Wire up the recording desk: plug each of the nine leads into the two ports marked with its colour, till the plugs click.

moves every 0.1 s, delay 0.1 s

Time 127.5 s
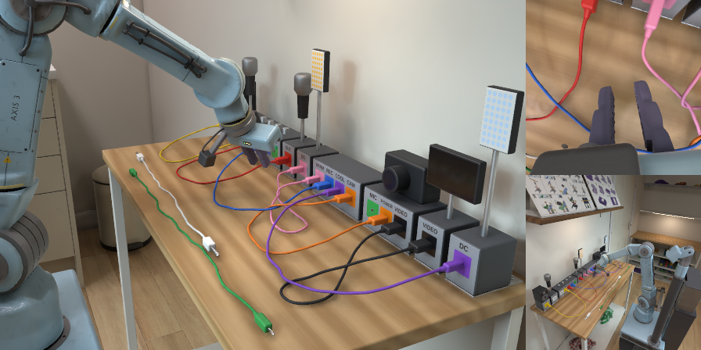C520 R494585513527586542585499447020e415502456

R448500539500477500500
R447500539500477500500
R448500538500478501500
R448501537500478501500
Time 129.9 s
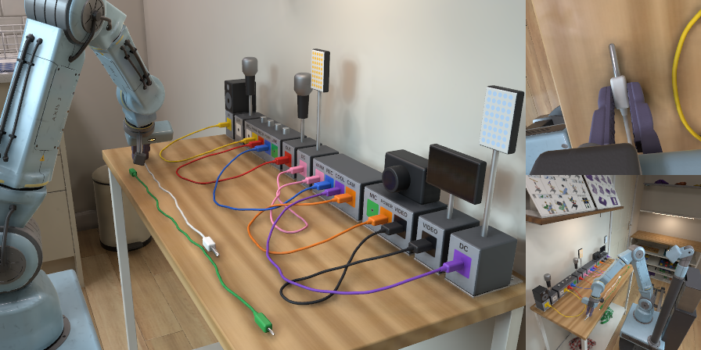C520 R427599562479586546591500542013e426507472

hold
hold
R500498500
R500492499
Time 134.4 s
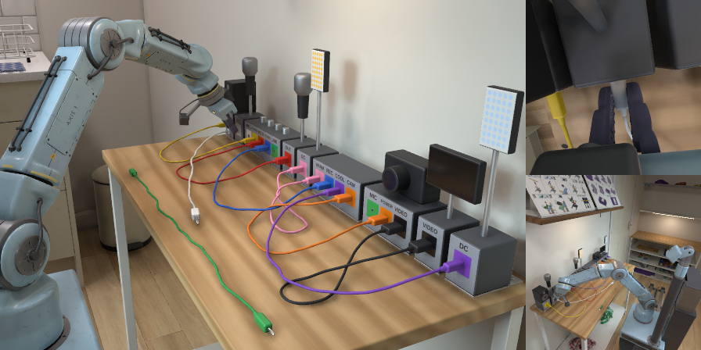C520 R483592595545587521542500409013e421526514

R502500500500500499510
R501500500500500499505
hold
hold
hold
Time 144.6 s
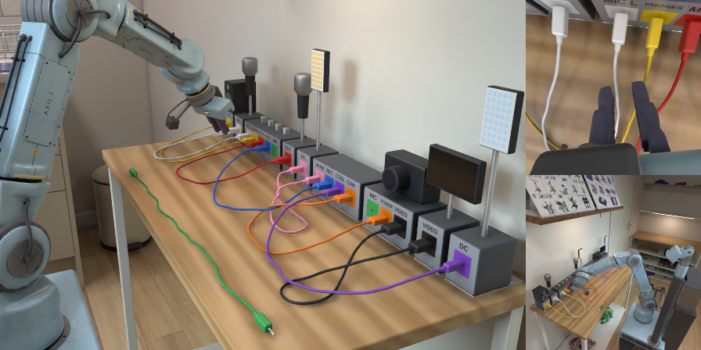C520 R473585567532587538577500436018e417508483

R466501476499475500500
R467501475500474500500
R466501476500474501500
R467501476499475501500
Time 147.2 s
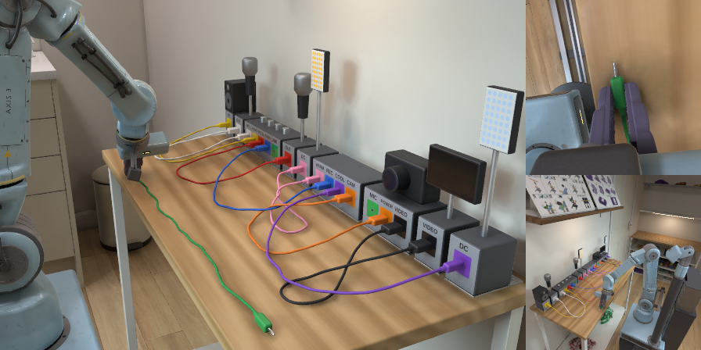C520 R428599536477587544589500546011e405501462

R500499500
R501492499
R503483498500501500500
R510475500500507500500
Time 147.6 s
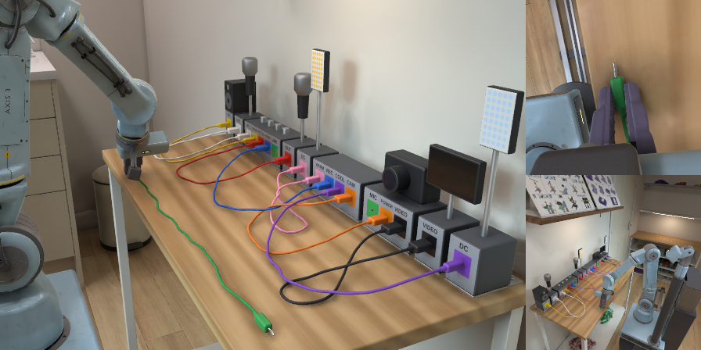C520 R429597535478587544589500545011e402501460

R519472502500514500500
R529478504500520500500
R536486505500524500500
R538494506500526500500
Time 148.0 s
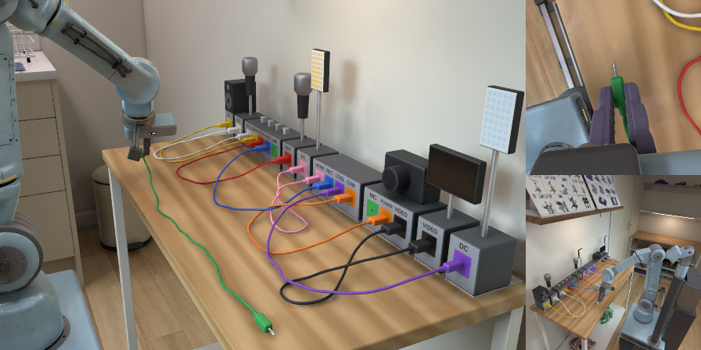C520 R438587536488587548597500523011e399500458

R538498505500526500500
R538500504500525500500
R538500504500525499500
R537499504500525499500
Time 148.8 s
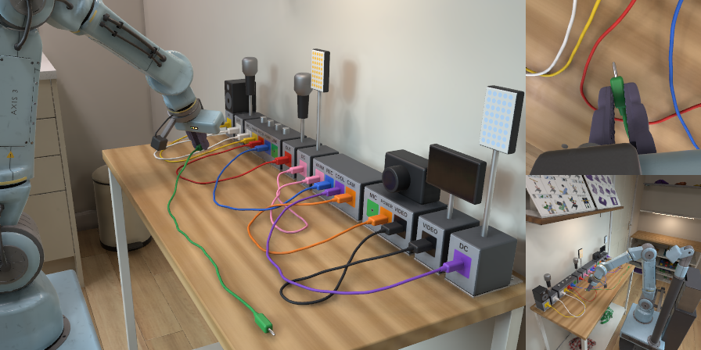C520 R472586540525587543587500450011e412503465

R537500503500526499500
R537502502501526500500
R537505502501525500500
R533508502500522500500
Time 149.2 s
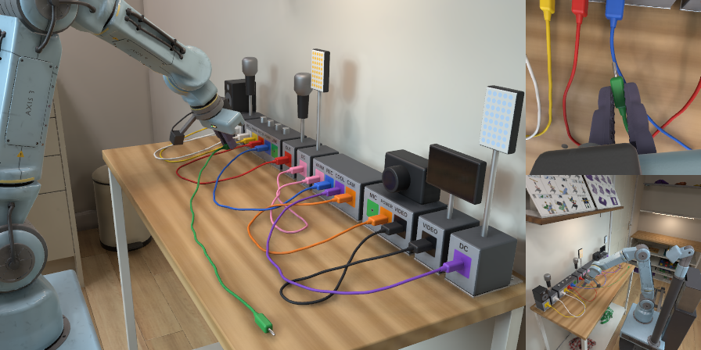C520 R488587542539587531562500421011e418506473

R527510502500518500500
R520509503500511500500
R514507504
R507504503
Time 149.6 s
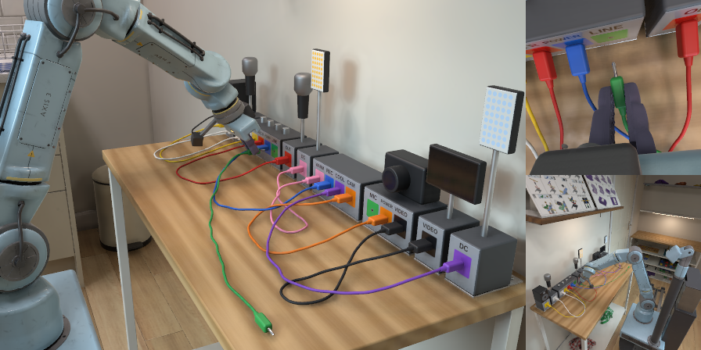C520 R498591543545587521543500410011e424509481

hold
hold
hold
R503500501
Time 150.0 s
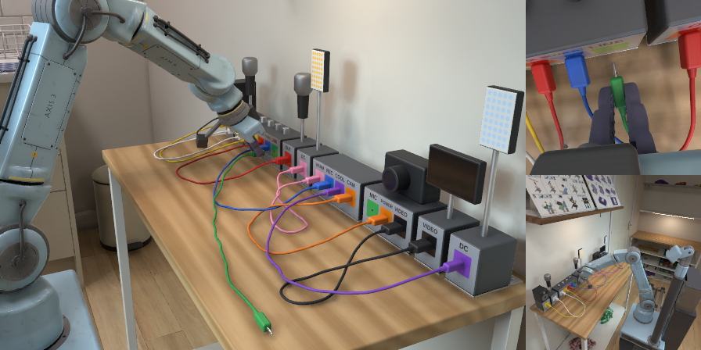C520 R500591544545587521543500410011e424509481

R506501502500501500500
R508501503
R508500504
R509500504
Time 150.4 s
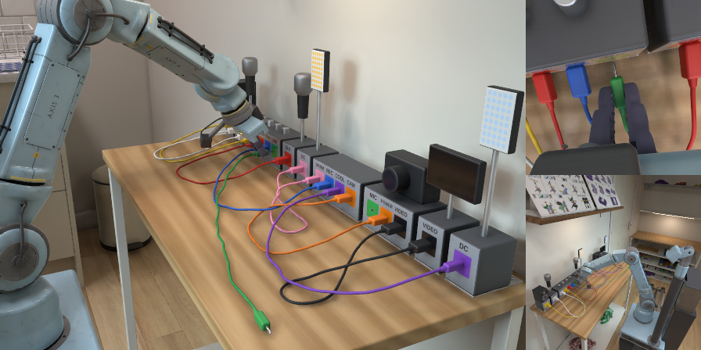C520 R503592545545587521543500410011e426510483

R509500505
R510501504
R511502505
R514503506
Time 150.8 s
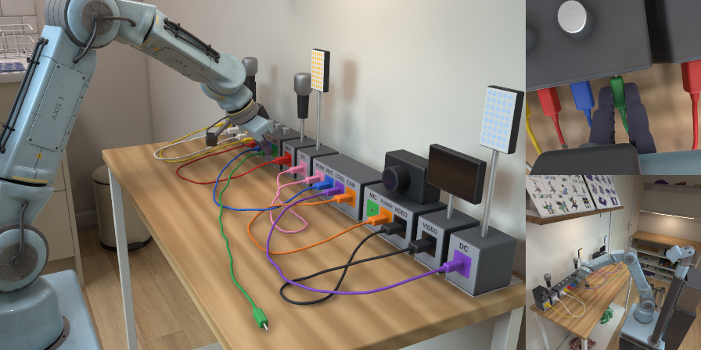C520 R505592547545587520542500409011e429512484

R514504506
hold
hold
R508502503
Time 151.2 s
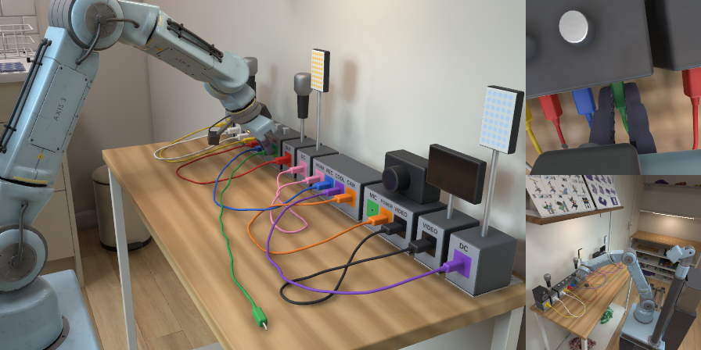C520 R505592547543588520542499409011e430513485

R502501501
R501500500
hold
hold
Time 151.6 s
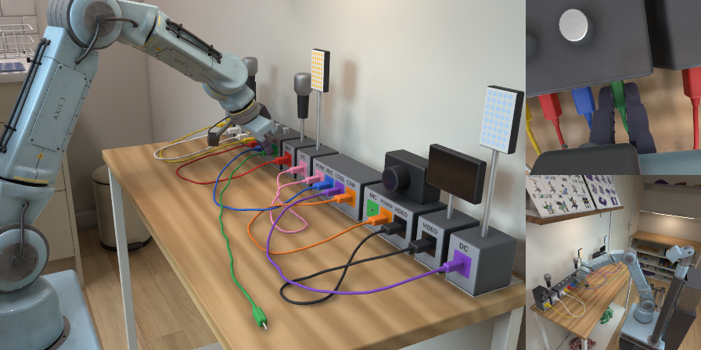C520 R505592547545587521542500409011e429512484

R501500500500499499510
R501500500500499499505
hold
hold
R499496499
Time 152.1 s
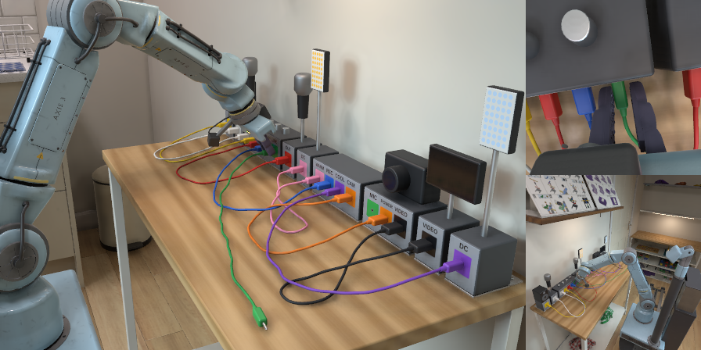C520 R506592547545587521543499410016e429512484

R495489498
R494485488500504500500
R496487473500510500500
R499492457500515500500
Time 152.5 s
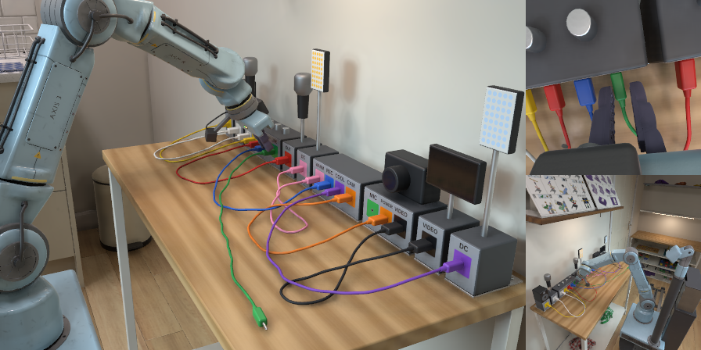C520 R504587543546587519539499408016e424509481

R500495444500519500500
R500498436500521500500
R499500434500522500500
R499500432500523500500
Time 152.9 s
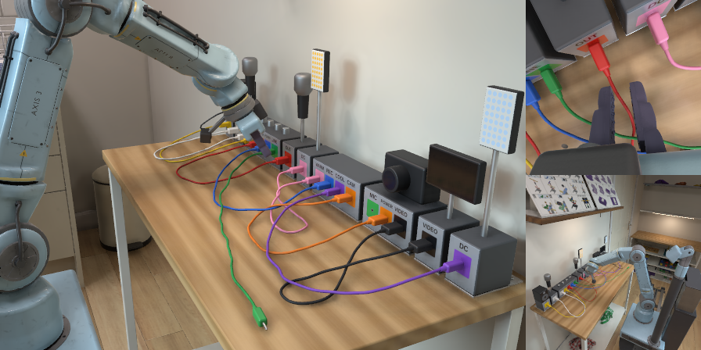C520 R504585519550587506512500401016e417505472

R500500434500522500500
R500500433499522500500
R499500433499522500500
R498500435500522500500
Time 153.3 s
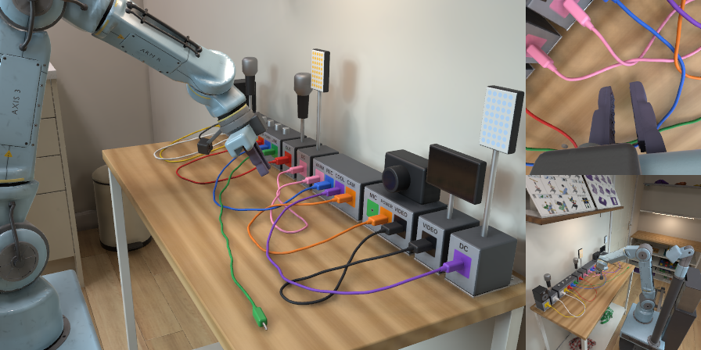C520 R504585490549586489479500402016e412503464

R498500434500522500500
R499500434499522500500
R499501434499522500500
R498500435500522499500
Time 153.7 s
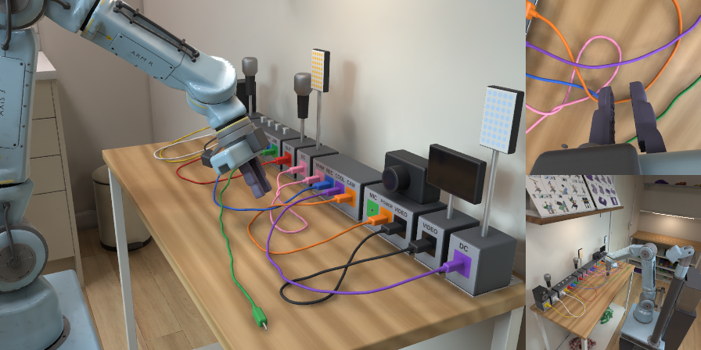C520 R504585461543586473448500415016e411502459

R498500436500522499500
R498500434500522500500
R498500436499521500500
R497501435499522500500
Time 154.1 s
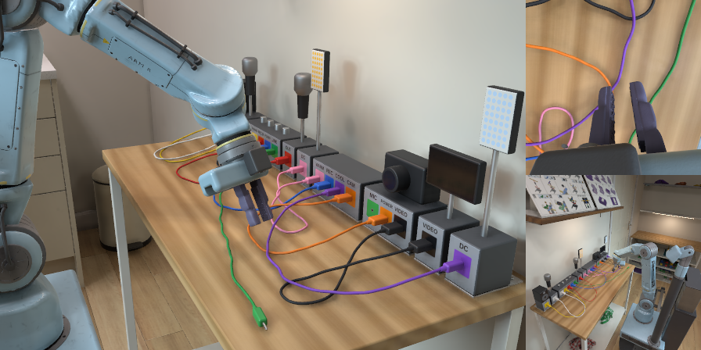C520 R504585432533586461423500436016e415502457

R498504436500522500500
R498509441500520500500
R498514451499518500500
R499513468499513500500
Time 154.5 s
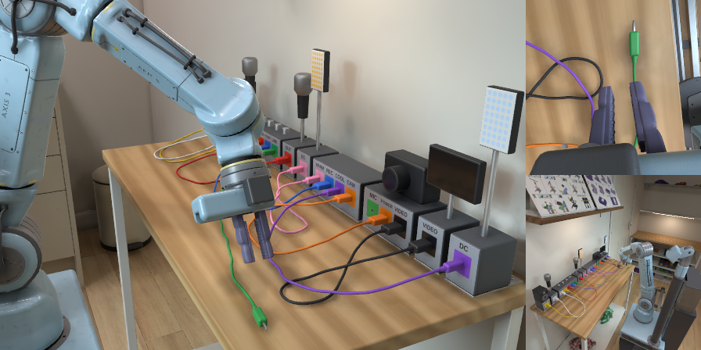C520 R503588406519586452407500462016e427506456

R500507487
hold
R500500501
hold
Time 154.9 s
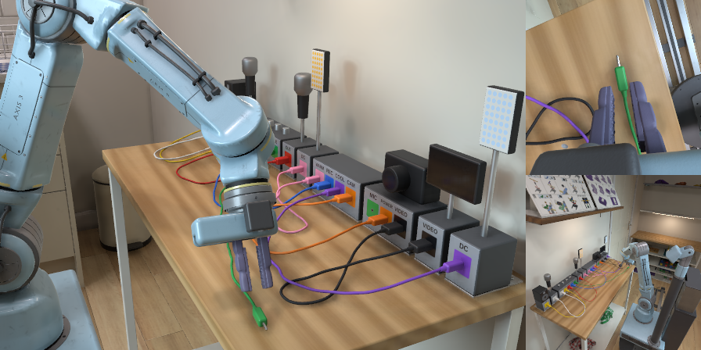C520 R503590400516585450405500470016e430507456

R501506498501500500500
R502518494502499500500
R502523493502499501500
R501518496
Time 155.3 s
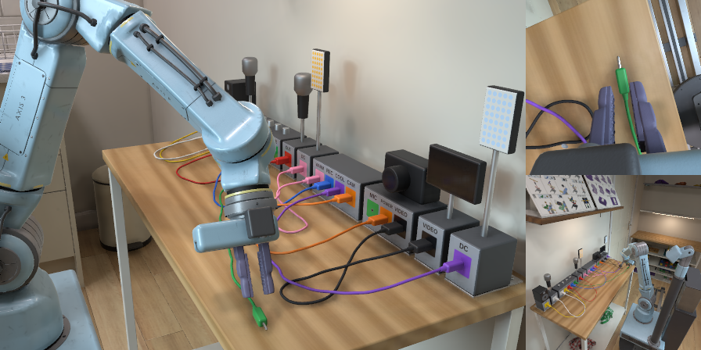C520 R503595398516586452405500469016e434508455

R500509500500500500484
R500504501
hold
hold
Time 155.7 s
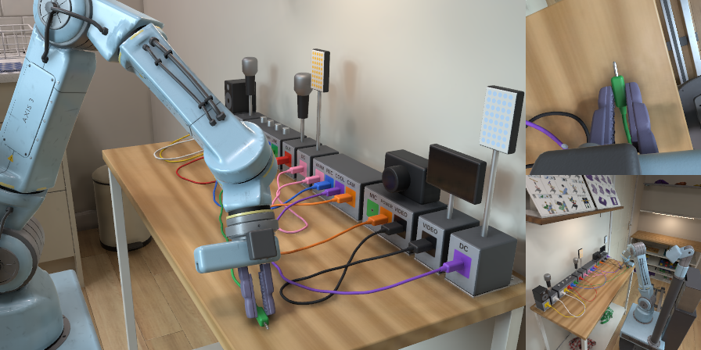C520 R503599398515587452405500469011e436509456

hold
hold
R500496501
R499488502
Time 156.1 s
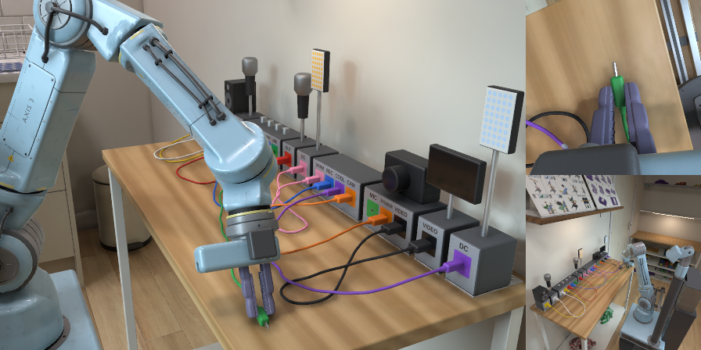C520 R503599398515587452405500469011e435509456

R502479506500496500500
R508472513500488500500
R513473520500481500500
R517481526500476499500
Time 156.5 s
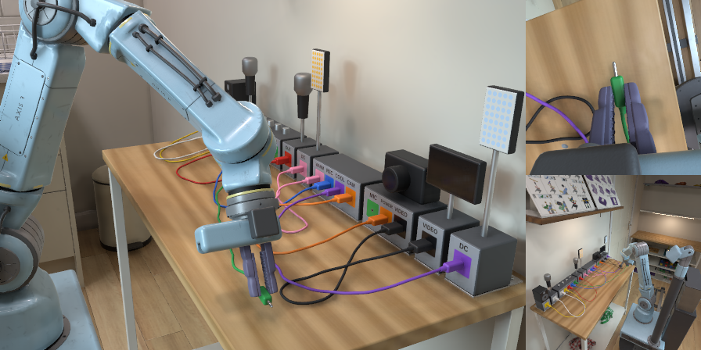C520 R505589402521587455409500458011e427506454

R521490531500473499500
R520496531500474500500
R520499532500473500500
R520500532500473500500
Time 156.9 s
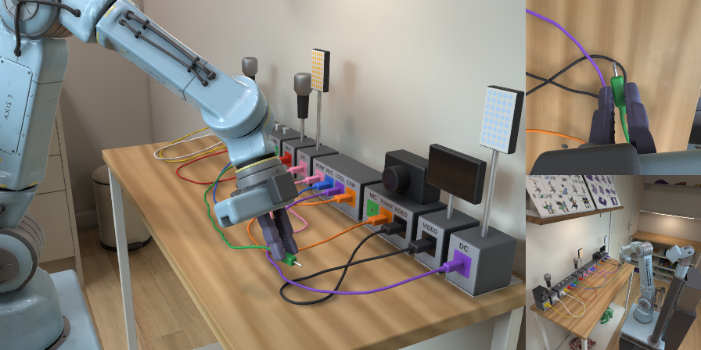C520 R514585415536587466432500427011e424505453

R520500532500473500500
R520500533500473500500
R519500533500473499500
R519499533500473499500
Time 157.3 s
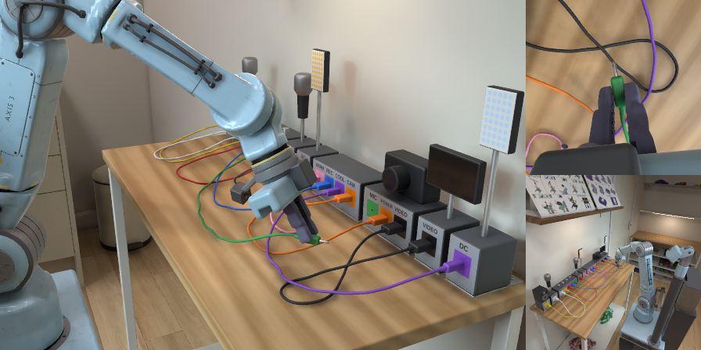C520 R522586430547587483466500406011e426505451

R518499532500473500500
R518500533500473500500
R518502533500473500500
R518503532500473500500
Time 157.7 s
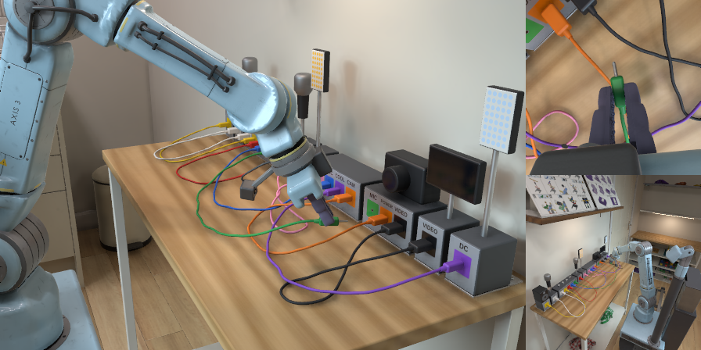C520 R530586444550587502506499400011e431507448

R517506531500474500500
R514510527500478500500
R513510520500485500500
R512509512501493500500
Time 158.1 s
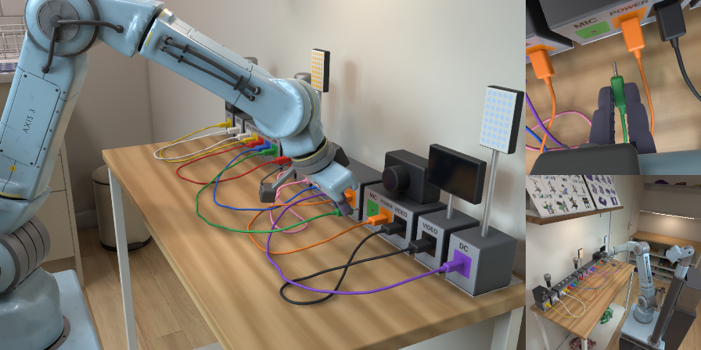C520 R537589456546587519540499408011e439511445

R509506506
hold
hold
hold
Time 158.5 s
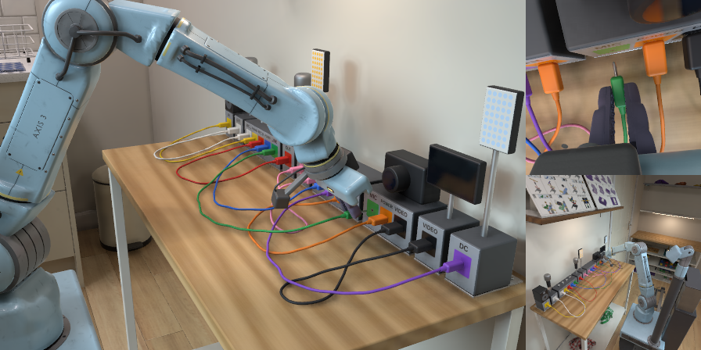C520 R540591459545587522543500410011e442512445

R502500500
R505500501
R507501503
R508500504
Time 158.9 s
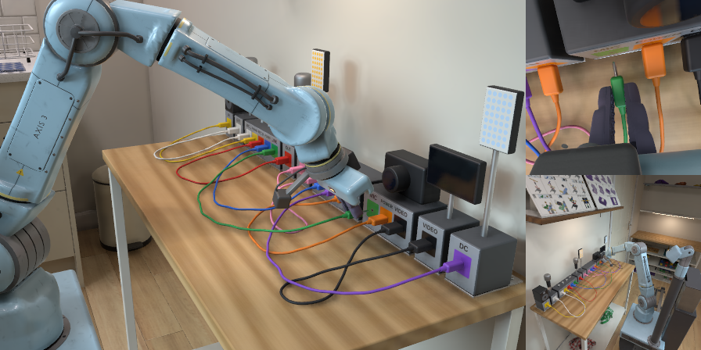C520 R541591459545587522543500410011e443513445

R509500504
R510500504
R510500504
R511501505
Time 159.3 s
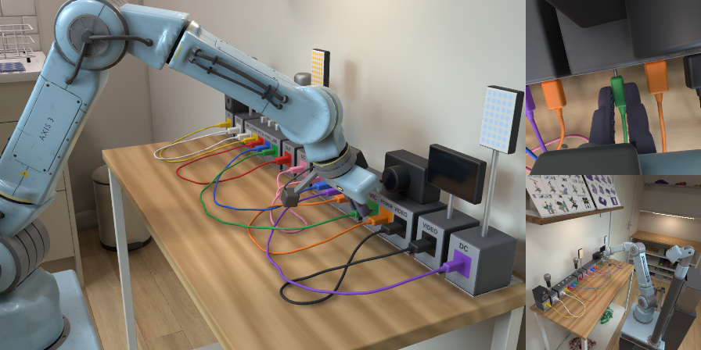C520 R544591461544587522543500410011e446514446

R514502506
R514503506
R514503506
R513503505
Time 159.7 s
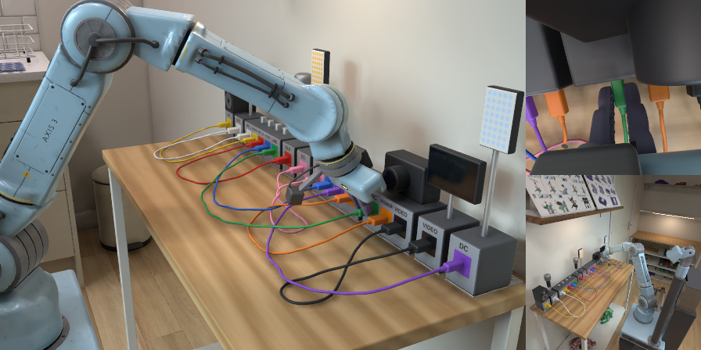C520 R545591461543588521542501409011e448515447

R508501503
R502500500
R501500500
R501499500
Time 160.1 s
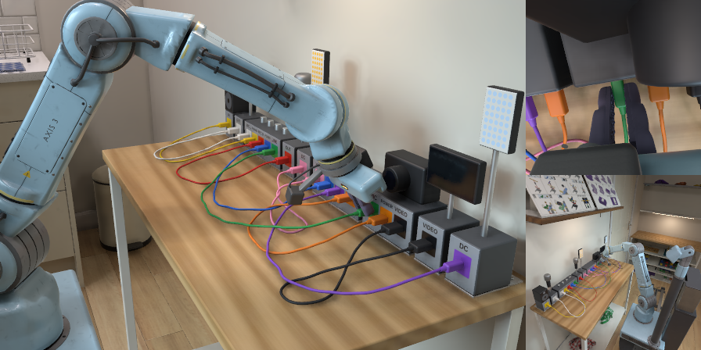C520 R545591461544587521543500409011e447515446

hold
hold
R501499500500499499510
R501499500500499499505
hold
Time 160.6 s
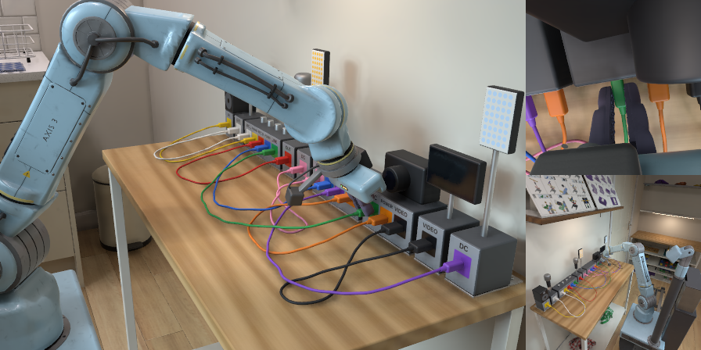C520 R545591462544587521543500410013e447515446

hold
R498496499
R495489498
R489481495
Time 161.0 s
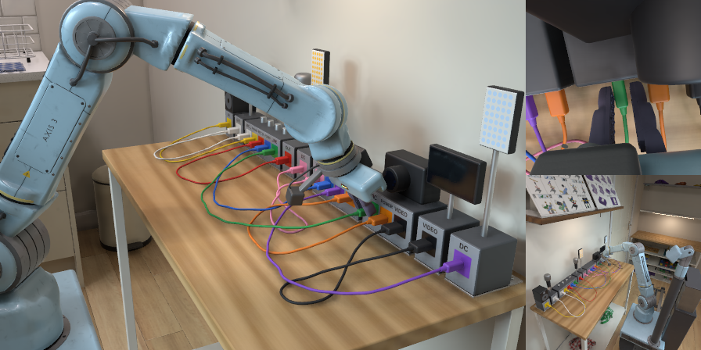C520 R545590461545587522543500410016e445514446

R482475492
R473474491500500500540
R464478491500500500540
R459482491500500500540
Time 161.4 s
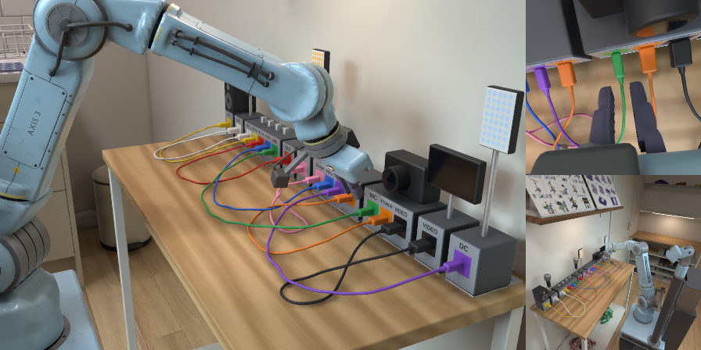C520 R536579458545587522543500410020e432507446

R458483491500500500540
R457482491500500500534
R457482491
R458483491
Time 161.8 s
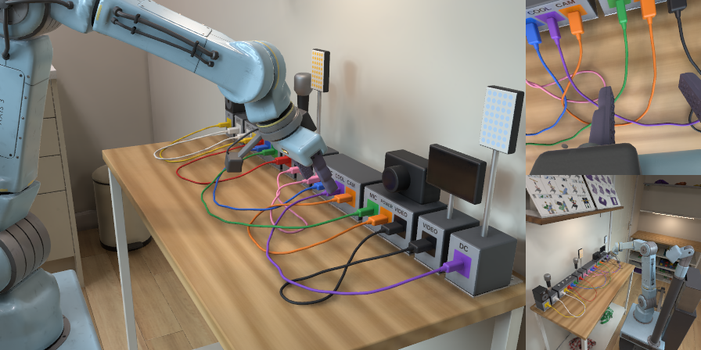C520 R517571453546586522543500410072e413502448

R457482491
R467486493
R484494497
hold
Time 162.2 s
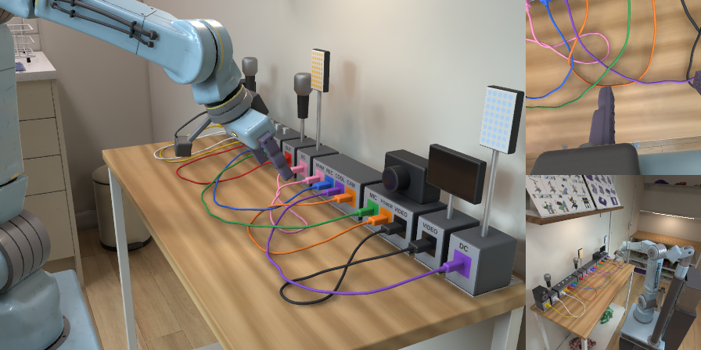C520 R502565450546586522543500410072e399500451

hold
R500500500
hold
hold
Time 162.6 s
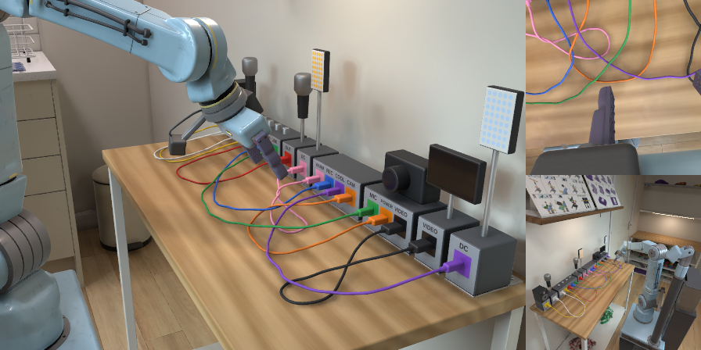C520 R502565450545586522543500410072e399500451

hold
hold
hold
hold
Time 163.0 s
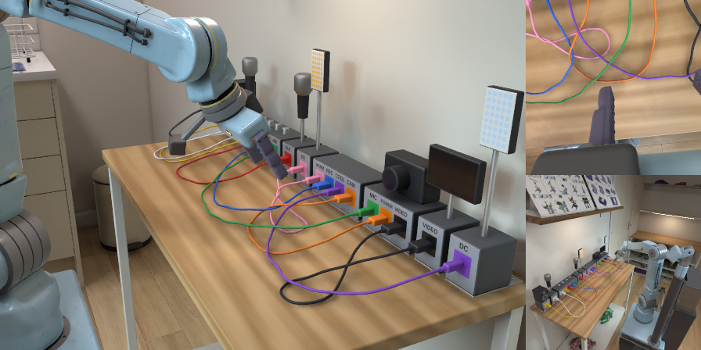C520 R502565450545586522543500410072e399500451

done
